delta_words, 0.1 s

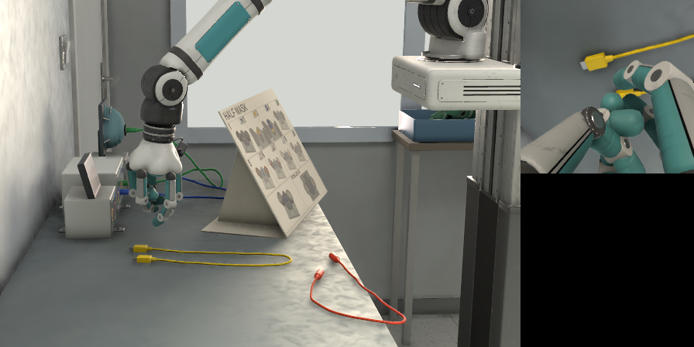R -210 439 1579, -14 99 2, 21 4 -98, 27, tips 0 32 91, 21 -7 146, 13 18 147, 9 -5 126, 18 4 106. Base. Camera 515, 0 22 98, 100 -1 0

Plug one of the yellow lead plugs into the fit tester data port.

R left 1 down 2 away 1 open 2t500497509i500500500m500500500r502492490l503505489 B500500500
